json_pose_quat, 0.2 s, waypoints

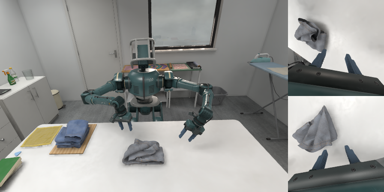R 466 -120 170, -1 14 -99, -34 -93 -13, 56. L 536 260 140, -1 -46 -89, 0 89 -46, 61. Base. Camera 1217 28 803, -89 -2 -46, -1 100 -4
{"right": {"position": [0.466, -0.120, 0.170], "rotation": [0.070, -0.982, 0.173, 0.019], "gripper": 0.056}, "left": {"position": [0.536, 0.260, 0.140], "rotation": [0.006, 0.000, -0.971, 0.239], "gripper": 0.061}, "base": [0.000, 0.000, 0.000]}

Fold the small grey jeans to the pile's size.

{"right": {"position": [0.454, -0.109, 0.166], "rotation": [0.084, -0.970, 0.226, -0.012]}, "left": {"position": [0.536, 0.260, 0.139]}}
